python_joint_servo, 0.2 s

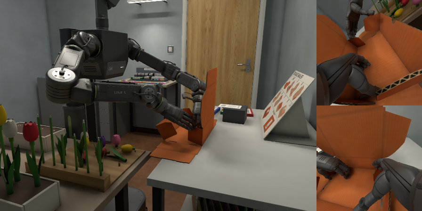R joints 33 61 -55 112 48 -34 80, 509 -174 132, 6 70 -71, 98 -19 -10, 81, tips 13 -24 95, 18 103 96, 4 104 97, -11 104 93, -24 100 76. L joints 60 18 -78 68 87 -51 -41, 549 -22 65, 0 -1 -100, -18 98 -1, 65, tips 12 -2 104, 18 -78 106, 3 -81 105, -10 -79 102, -23 -80 90. Torso joints 729. Base. Camera 723 -1075 413, -32 92 -23, 95 33 0
right.servo_j([0.576, 1.070, -0.953, 1.957, 0.836, -0.592, 1.400])
right.gripper.move(0.081)
right.move_thumb(0.013, -0.024, 0.095)
right.move_index(0.018, 0.103, 0.096)
right.move_middle(0.004, 0.104, 0.097)
right.move_ring(-0.011, 0.104, 0.093)
right.move_little(-0.024, 0.100, 0.076)
left.servo_j([1.053, 0.312, -1.355, 1.182, 1.517, -0.884, -0.715])
left.gripper.move(0.065)
left.move_thumb(0.012, -0.002, 0.104)
left.move_index(0.018, -0.078, 0.106)
left.move_middle(0.003, -0.081, 0.105)
left.move_ring(-0.010, -0.079, 0.102)
left.move_little(-0.023, -0.080, 0.090)
torso.move(0.729)
base.move(0.000, 0.000, 0.000)

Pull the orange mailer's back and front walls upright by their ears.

right.servo_j([0.551, 1.088, -0.937, 1.974, 0.808, -0.589, 1.438])
right.move_middle(-0.002, 0.103, 0.096)
right.move_ring(-0.004, 0.102, 0.094)
right.move_little(-0.025, 0.101, 0.075)
left.servo_j([1.040, 0.339, -1.371, 1.236, 1.474, -0.855, -0.641])
left.gripper.move(0.068)
left.move_thumb(0.014, 0.002, 0.104)
left.move_index(0.018, -0.078, 0.105)
left.move_middle(0.003, -0.080, 0.106)
